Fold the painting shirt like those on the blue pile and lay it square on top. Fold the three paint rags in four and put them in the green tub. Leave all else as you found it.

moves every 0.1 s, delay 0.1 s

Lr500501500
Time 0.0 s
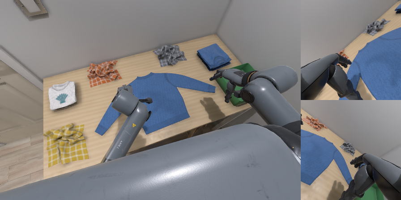C563 R579629328500600500473500596096t517487622i529606624m506607625r482607621e611586219 L477654326500600500526500404096t517513622i529394623m506393625r482393621e451623221

R496502502500499500500t500506502i499494501m500494500r501494500 L496498498500501500500t500495502i499506501m500506500r501506500e492500500
R491506505500497500500t500511502i499489501m500488500r501488500 L490496495500503500500t500489502i499511501m500512500r501512500e484500497
R483511509500495500500t500512501i499489501m500488500r501488500 L481494492500505500500i499511501m500512500r501512500
R476514512500492500500t500512500i499488500m500488500r501489500 L474492489500507500500t500489500i499512500m500512500r501512500
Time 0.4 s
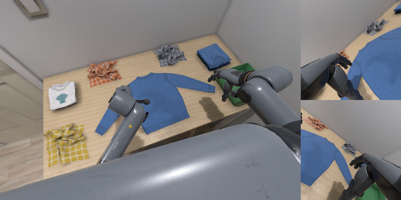C563 R575632330500600500469500595082t517497624i528596625m506597625r483596621e611588223 L473653324499600500523500403083t517504624i528404625m506403625r483404621e445623219

R470517515500490500500t500510500i499488500m500488500r501488500 L468489485500509500500t500490500i499512500m500512500r501512500
R465520516500489500500t500511500i499489500m500488500r501488500 L463488482500510500500t500490500i499511500m500512500r501512500
R460522516500488500500t500513500i499489500m500488500r501488500 L460489481500510500500t500488500i499511500m500512500r501512500
R457522514500486500500t500511500i499488500m500488500r501488500 L459490481499510499500t500489500i499512500m500512500r501512500
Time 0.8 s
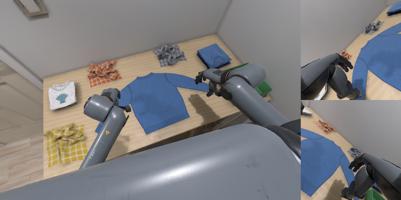C563 R563640336500600500456501590059t517508624i527583625m506584625r484584621e612592233 L460648318499600501510501401061t517493624i527417625m506416625r484416621e437621212

R455520509500485500500t500510500i500495500m500495500r500495500 L459491480499511499500t500490500i499511500m500511500r501510500
R454517503501485500500t500502500i500495500m500495500r500495500 L459492479500511500500t500491500i500505500m500505500r500505500
R454514497501487501500t500502500m500497500 L459493479500511500500t500501500m500501500r500503500
R454511490500489501500t500499500i500498500m500499500 L459495479500511500500t500494499i500506499m500503499
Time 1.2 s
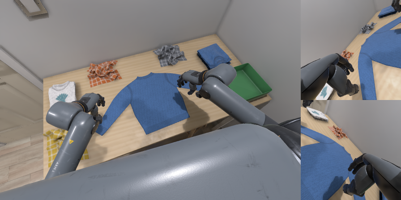C563 R544648339501600500438500578041t517518624i526575625m506575625r485575621e610598246 L442645309500600500494500400038t517481624i526428625m506427625r485427621e424615201

R453509486500491500500t500508499i500495499m500498499 L459498479500511500500t500498500i500502500m500502500
R451507485500492500500t500503500i500499500m500499500 L459500478500512500500t500495499i500503499r500501500
R449506485500493501500t500505499i500497499m500498499 L460500478499513500500t501486497i500506498m500504499
R448506484500493501500t500499500i500502500m500500501 L460501478499514500500t500497500i500501500m500501500
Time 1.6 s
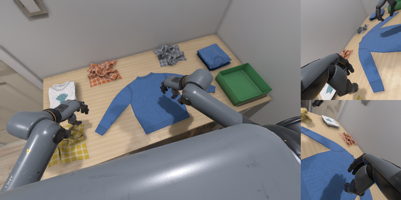C563 R520652333500600500427500569034t517522623i526571624m506573624r485574621e601607254 L423644299500600500473500404029t517476623i525432624m506429624r485429621e408600187

R448506483500492500500 L460502478500514500500t499502501i500497501
R448505483500492500500 L460502477500514500500m500498501
R448505482500492500500 L460502477500513499500e487473488
R448506482500492500500t500499500 L461502477499513499500t500501500e491479492
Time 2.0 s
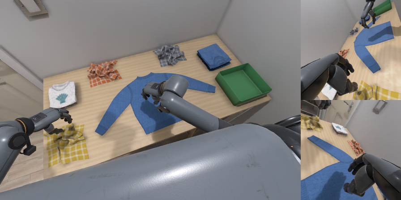C563 R498654326501600500420501560035t517521623i526573624m506573625r485574621e589614260 L405644289500600501454500411031t517477624i526429625m506429625r485429621e399586181

R449507482500493501500 L464503478499513500500
R450507482500495501500 L468504480500512500500
R450508481500497500500 L474504484500509500500
R450508479501497500500 L481503488499507500500
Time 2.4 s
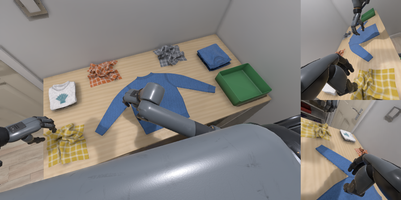C563 R476658318501600499416501554036t517521623i526573624m506573625r485574621e574619264 L392646281500600501439501420032t517477624i526429625m506429625r485429621e397581179

R450508477 L488502492499505500500
R451509476500498501500e464506502
R453510477500498501500e471501516
R457512479e477496528
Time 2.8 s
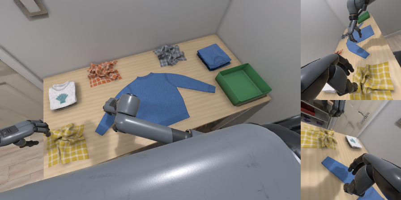C563 R457661309501600500414501551036t517521623i526573624m506573625r485574621e562621264 L389646279500600500436500423032t517477624i526429625m506429625r485429621e397581180

R462515481500499501500e479493529
R467517483500499501500e477495516
R474520486
R479523487500499500500
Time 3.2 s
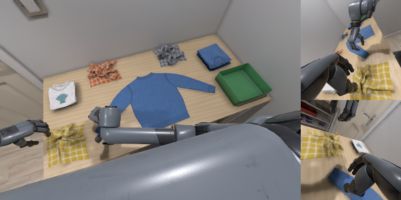C563 R439669300500600500413501550036t517521623i526573624m506573625r485574621e549620273 L389646279500600500436500423032t517477624i526429625m506429625r485429621e397581179

R485522490
R489517493500500501500
R494511496
hold
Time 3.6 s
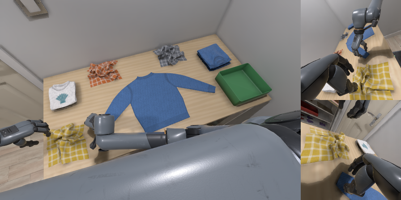C563 R434676297501600500413501550036t517521623i526573624m506573625r485574621e544620272 L389646279500600500436500423032t517477624i526429625m506429625r485429621e397581180

hold
R501500500
R501503500
R501506500
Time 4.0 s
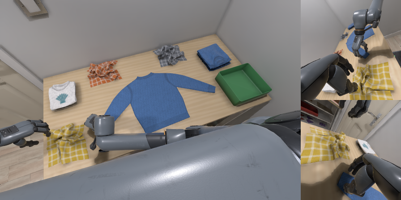C563 R434677297500600500413500550036t517521623i526573624m506573625r485574621e543620272 L389646279500600500436500423032t517477624i526429625m506429625r485429621e397581180

R502508500
R502509499
R502509499
R501507499
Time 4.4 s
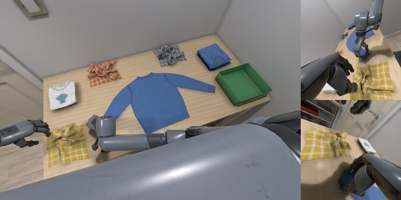C563 R435681296500600500413500550036t517521623i526573624m506573625r485574621e543620271 L389646279500600500436500423032t517477624i526429625m506429625r485429621e397581180

R501504500
hold
R501502500500500500500
Rm500500499
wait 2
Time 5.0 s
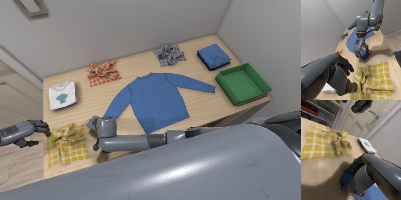C563 R435682296500600500413500550036t517521623i526573624m506573624r485574621e544620271 L389646279500600500436500423032t517477624i526429625m506429625r485429621e397581180

R501502500
R501503500
Rm500500501
hold
hold
Rt500499501
R501503500
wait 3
Rt500506499i500496500m500495500r500494500
R501503500
Rt500506500i500496500m500495500
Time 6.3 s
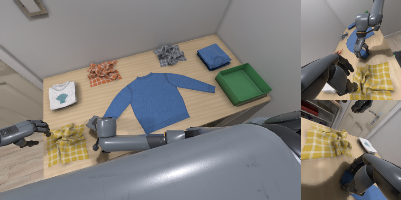C563 R434682296500600500413500550032t516522624i526571624m506571624r485571621e543620271 L389646279500600500436500423032t517477624i526429625m506429625r485429621e397581180

Rt500504500i500496500m500495500r501494500
Rt500503500i500496500m500496500r500494500
Rt501505500i500496500m500495500r501494500
Ri500496500m500496500r501494500
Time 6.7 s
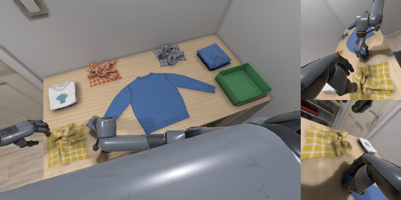C563 R434682296500600500413500550024t516526624i525567624m506565624r486565621e543620271 L389646279500600500436500423032t517477624i526429625m506429625r485429621e396581180

Rt501505500i500496500m500496500r501494500
Rt500505500i500496500m500496500r501494500
Rt500506500i500496500m500496500r501494500
R501502501t500506499i500496500m500496500r501494500
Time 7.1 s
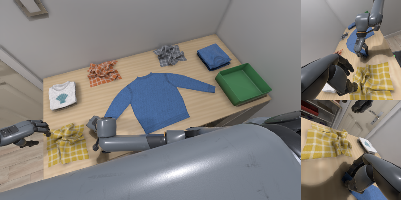C563 R434682296500600500413500550014t516530624i525562624m506560624r487557621e543620271 L389646279500600500436500423032t517477624i526429625m506429625r485429621e396581180

Rt501507499i500496500m500496500r501494499
Rt501506500i500496500m500496500r501494499
R500502500i500496500m500496500
Rt500504500i500495500m500496500
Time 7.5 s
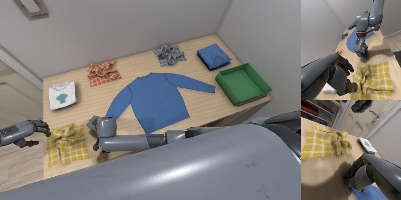C563 R435682296500600500413500550004t517536623i524558625m506555624r487550621e543620271 L389646279500600500436500423032t517477624i526429625m506429625r485429621e397581180

R501503500t500506500i500495500m500495500
Rt500507500i499494500m500495500
Rt501502499i499493499m500494500
Rt501510497i500494498m500497498
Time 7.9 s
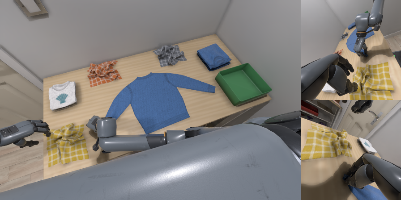C563 R434681296500600500413500550000t516537625i524555626m506552626r487548621e543620271 L389646279500600500436500423032t517477624i526429625m506429625r485429621e397581180

Rt502522493i499488496m500493497
Rt504532487i499485493m500492495
R502503500t505535485i499483492m500490495
hold
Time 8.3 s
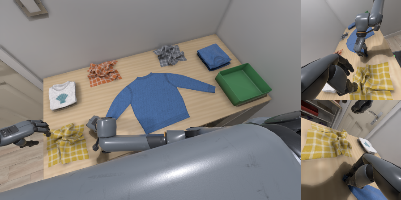C563 R434681296500600500413500550000t516537625i524552625m506552625r487548621e543620271 L389646279500600500436500423032t517477624i526429625m506429625r485429621e396581180

hold
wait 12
R501497501
R503492502
R505484503
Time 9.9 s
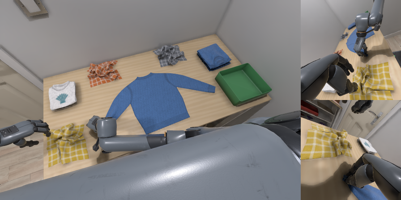C563 R435681297500600500413500550000t516538625i524553626m506552626r487548621e544620271 L389646279500600500436500423032t517477624i526429625m506429625r485429621e397581180

R507478503
R509475505
R510474506
R513474508500499499500
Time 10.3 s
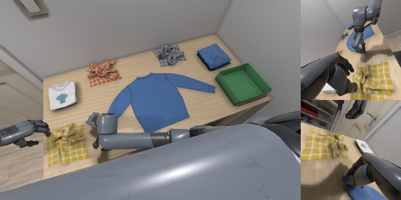C563 R438671299500600500413500550000t516538625i524553626m506552626r487548621e549620272 L389646279500600500436500423032t517477624i526429625m506429625r485429621e397581180

R516475508
R519477510499499500500
R520478510499499500500
R522479511
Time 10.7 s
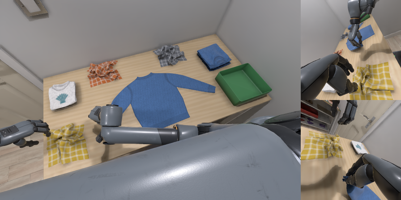C563 R445662302500600500413500548000t516538625i524553626m506552626r487548621e554620274 L389646279500600500436500423032t517477624i526429625m506429625r485429621e397581180

R523480512500499499500
R523482512500498499500
R523483512500498500500e520494510
R523484512
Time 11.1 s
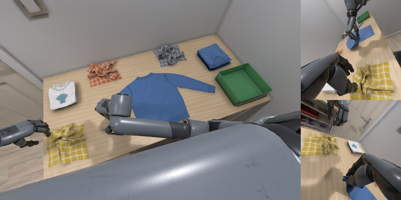C563 R456652307500600500411500546000t516538625i524553626m506552626r487548621e565618278 L389646279500600500436500423032t517477624i526429625m506429625r485429621e397581180

R524485512500498500500
R525486512
R526487512499498499500
R524489512
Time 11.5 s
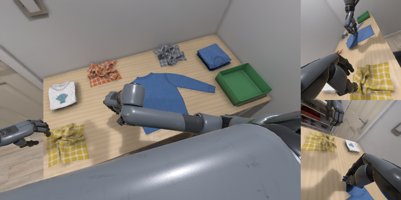C563 R466646312500600500410500544000t516538625i524553626m506552626r487548621e574615280 L389646279500600500436500423032t517477624i526429625m506429625r485429621e397581180

R522491511500499500500
R518494509500499500500
R513496506
R506498503
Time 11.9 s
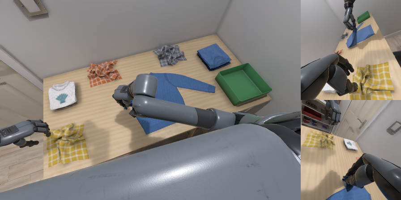C563 R475642316500600500409500542000t516538625i524553626m506552626r487548621e581612281 L389646279500600500436500423032t517477624i526429625m506429625r485429621e397581180

hold
R500500500
hold
hold
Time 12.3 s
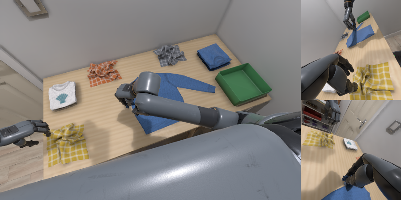C563 R476642317500600500409500542000t516538625i524553626m506552626r487548621e581612281 L389646279500600500436500423032t517477624i526429625m506429625r485429621e397581180

hold
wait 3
R501499500500499500500
R505499502
R510499505
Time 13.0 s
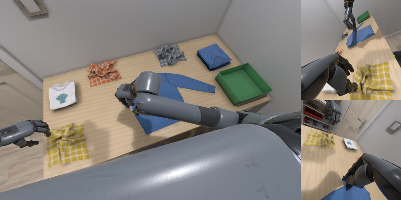C563 R476642317500600500409500541000t516538625i524553626m506552626r487548621e582612281 L389646279500600500436500423032t517477624i526429625m506429625r485429621e397581180

R516499507
R520498508500499500500
R525498510
R528499512499499500500
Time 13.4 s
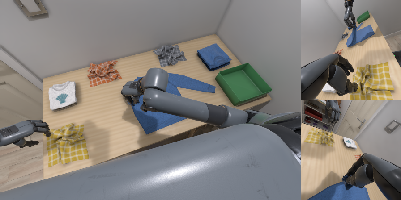C563 R485641321500600500409500540000t516538625i524553626m506552626r487548621e589608280 L389646279500600500436500423032t517477624i526429625m506429625r485429621e397581180

R530499512
R531500512500499500500
R530500512500498500500
R530501512
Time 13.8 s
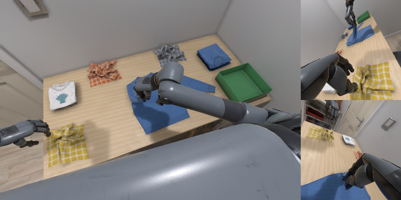C563 R498641326500600500408500538000t516538625i524553626m506552626r487548621e600601278 L389646279500600500436500423032t517477624i526429625m506429625r485429621e397581180

R531503513500499500500
R531506512500499500500
R530508512500498500500
R530510512
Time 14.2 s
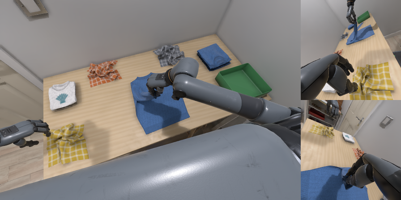C563 R511644331500600500407500536000t516538625i524553626m506552626r487548621e609593275 L389646279500600500436500423032t517477624i526429625m506429625r485429621e397581180

R530512512500499499500
R530513511500498499500
R529513510500498500500e510488494
R528514510500498500500
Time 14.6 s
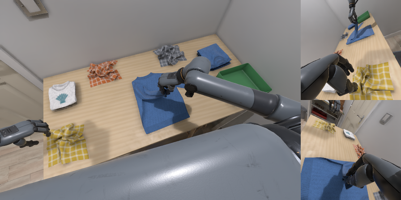C563 R523649335500600500406500533000t516538625i524553626m506552626r487548621e614587273 L389646279500600500436500423032t517477624i526429625m506429625r485429621e397581180

R527515510
R527515510500499500500
R526517509500498500500
R525517508500498500500
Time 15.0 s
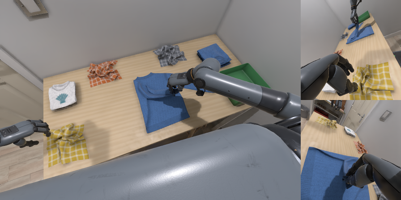C563 R534656339500600500405500531000t516538625i524553626m506552626r487548621e616583272 L389646279500600500436500423032t517477624i526429625m506429625r485429621e397581180

R522517508500498499500
R519515506
R514512505500499500500
R510508503
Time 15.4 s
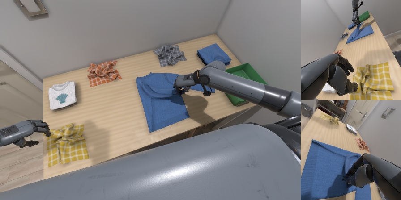C563 R543663342500600500404500529000t516538625i524553626m506552626r487548621e617582273 L389646279500600500436500423032t517477624i526429625m506429625r485429621e397581180

R505504502
hold
hold
hold
hold
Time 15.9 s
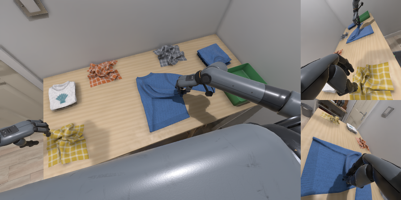C563 R544664343500600500404500529000t516539625i524553626m506552626r487548621e617582273 L389646279500600500436500423032t517477624i526429625m506429625r485429621e397581180

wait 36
R496496499500499500500
R493492498500497500500
R489488497500496500500
R485484496500496500500
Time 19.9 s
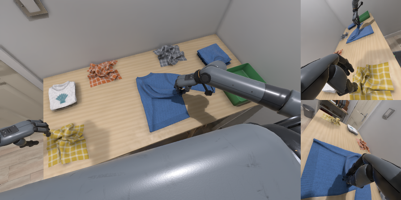C563 R542661342500600500403500526000t516539625i524553626m506552626r487548621e617582273 L389646279500600500436500423032t517477624i526429625m506429625r485429621e397581180

R481481494500495500500
R478479494500494500500
R476479493500493500500
R474479493500493500500
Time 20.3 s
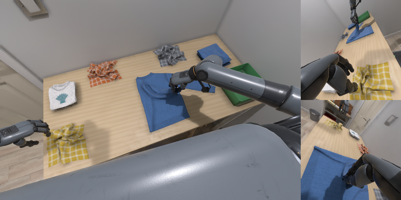C563 R532652339500600500401500517000t516539625i524553626m506552626r487548621e616581277 L389646279500600500436500423032t517477624i526429625m506429625r485429621e397581180

R472481493499493500500
R472483493499493500500
R472484492500493500500
R471484492500493501500
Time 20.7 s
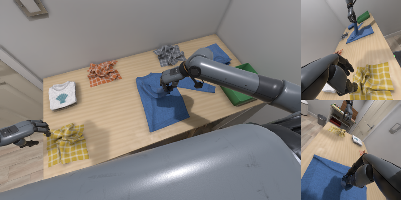C563 R520644336500600500400500506000t516539625i524553626m506552626r487548621e613583282 L389646279500600500436500423032t517477624i526429625m506429625r485429621e397581180

R470484492500492501500
R468485492500492500500
R468486492500492500500
R468488492499492500500
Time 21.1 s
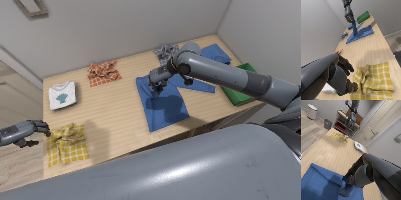C563 R507638333500600500400500494000t516539625i524553626m506552626r487548621e606586290 L389646279500600500436500423032t517477624i526429625m506429625r485429621e397581180

R468492492500492500500
R468495492500492500500
R468497491500493500500
R468500491500494500500
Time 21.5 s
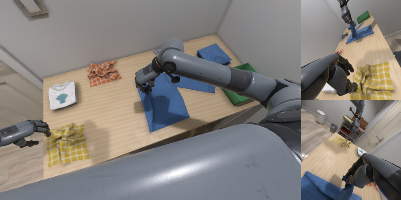C563 R495635330500600500401500484000t516539625i524553626m506552626r487548621e599589296 L389646279500600500436500423032t517477624i526429625m506429625r485429621e397581180

R469504490500495500500
R469506489500495501500
R470508488500495501500
R472509489500496500500
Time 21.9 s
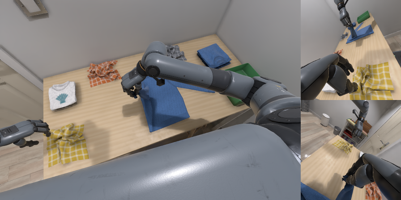C563 R480638324500600500403500475000t516539625i524553626m506552626r487548621e585595302 L389646279500600500436500423032t517477624i526429625m506429625r485429621e397581180

R475510490500496500500
R479510491501497500500
R484508493501497501500
R489506495500498501500
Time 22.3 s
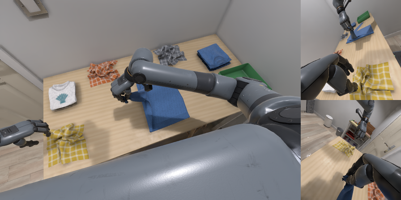C563 R471641321501600500404501471000t516539625i524553626m506552626r487548621e578597304 L389646279500600500436500423032t517477624i526429625m506429625r485429621e397581180

R494504497
hold
hold
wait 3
R496501497500502500500
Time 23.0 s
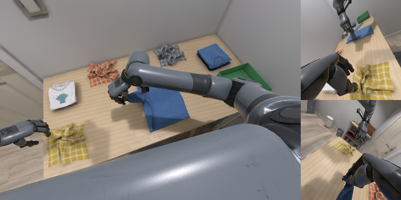C563 R469643320500600500405500470000t516539624i524554626m506552626r487548621e576598304 L389646279500600500436500423032t517477624i526429625m506429625r485429621e397581180

R491503493500504500500
R487506489501506500500
R484509486501507500500
R482510485500508500500
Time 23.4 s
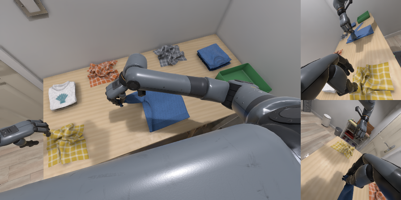C563 R465645317500600500403500477000t516539624i524554626m506552626r487548621e572602302 L389646279500600500436500423032t517477624i526429625m506429625r485429621e397581180

R481511485500509500500
R482512485501509500500
R483513485501509500500
R483514487501509500500
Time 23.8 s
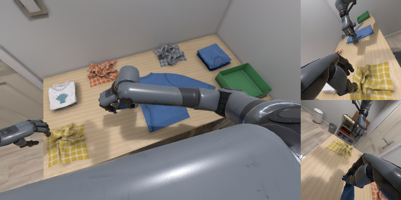C563 R458649311500600500401500488000t516539624i524553626m506552626r487548621e568606298 L389646279500600500436500423032t517477624i526429625m506429625r485429621e397581180

R483515487500509501500
R484516487500509501500
R485517488501509500500
R485517488501509500500
